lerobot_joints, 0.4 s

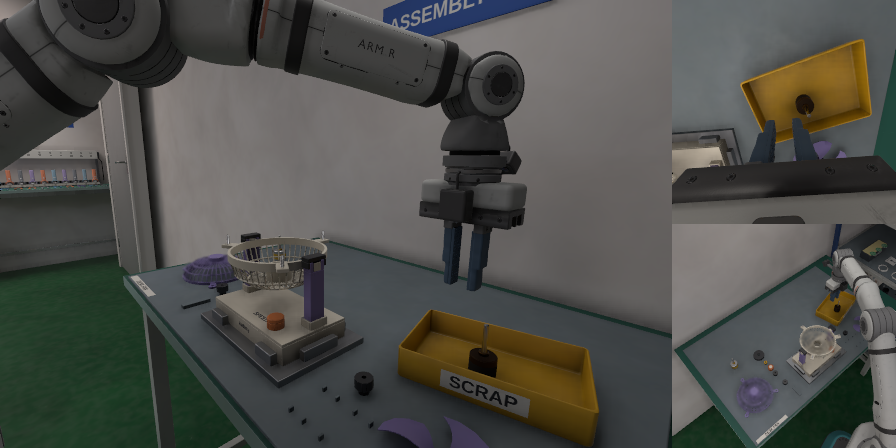R joints 48 49 54 0 78 -33, 523 -515 129, 0 1 -100, -26 -97 -1, 20. Torso joints 372. Base. Camera 98 -593 275, 83 53 -19, 54 -84 1
{"j1.pos": 48.0, "j2.pos": 48.6, "j3.pos": 54.3, "j4.pos": 0.1, "j5.pos": 77.6, "j6.pos": -33.2, "grip.pos": 18, "t1.pos": 371.9, "forward.pos": 0.0, "left.pos": 0.0, "turn_left.pos": 0.0}

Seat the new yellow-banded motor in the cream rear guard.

{"j1.pos": 37.7, "j2.pos": 40.5, "j3.pos": 68.7, "j4.pos": 0.1, "j5.pos": 71.1, "j6.pos": -22.9, "grip.pos": 18, "t1.pos": 371.8, "forward.pos": 0.0, "left.pos": 0.0, "turn_left.pos": 0.0}
